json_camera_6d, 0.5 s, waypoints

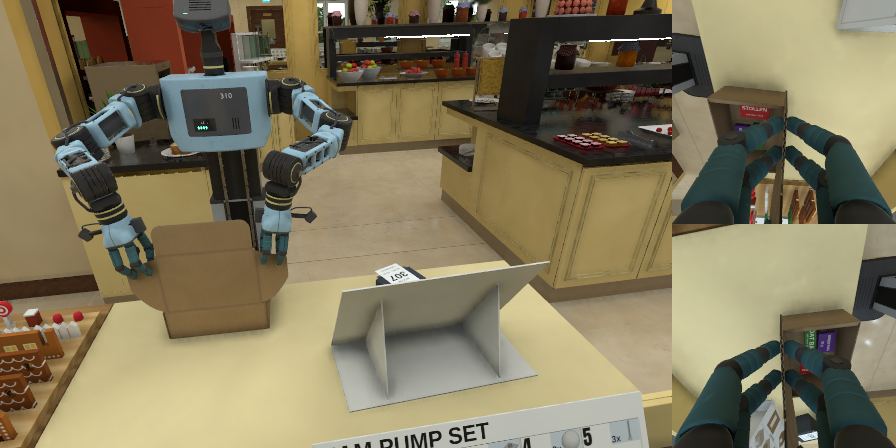R -445 105 926, 23 87 44, -2 -44 90, 1, tips 18 -10 132, 19 7 131, -19 7 132, -19 -9 132. L -153 80 955, -17 90 39, 23 42 -88, 0, tips 18 8 131, 19 -7 132, -19 -8 132, -19 7 131. Base. Camera 1491, -3 -90 -44
{"right": {"position": [-0.445, 0.105, 0.926], "rotation": [-0.973, 0.217, 0.083, -0.022, -0.444, 0.896], "gripper": 0.001, "thumb": [0.018, -0.010, 0.132], "index": [0.019, 0.007, 0.131], "middle": [-0.019, 0.007, 0.132], "ring": [-0.019, -0.009, 0.132]}, "left": {"position": [-0.153, 0.080, 0.955], "rotation": [0.957, 0.061, 0.284, 0.233, 0.424, -0.875], "gripper": 0.000, "thumb": [0.018, 0.008, 0.131], "index": [0.019, -0.007, 0.132], "middle": [-0.019, -0.008, 0.132], "ring": [-0.019, 0.007, 0.131]}, "base": [0.000, 0.000, 0.000]}

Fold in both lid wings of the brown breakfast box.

{"right": {"position": [-0.442, 0.097, 0.942], "rotation": [-0.896, 0.055, 0.440, 0.383, -0.404, 0.831], "gripper": 0.000, "thumb": [0.018, 0.013, 0.118], "index": [0.019, -0.023, 0.111], "middle": [-0.019, -0.026, 0.108], "ring": [-0.019, 0.023, 0.109]}, "left": {"position": [-0.160, 0.073, 0.970], "rotation": [0.785, -0.077, 0.615, 0.603, 0.321, -0.730], "gripper": 0.000, "thumb": [0.018, -0.014, 0.118], "index": [0.019, 0.025, 0.109], "middle": [-0.019, 0.026, 0.108], "ring": [-0.019, -0.024, 0.109]}, "base": [0.000, 0.000, 0.000]}
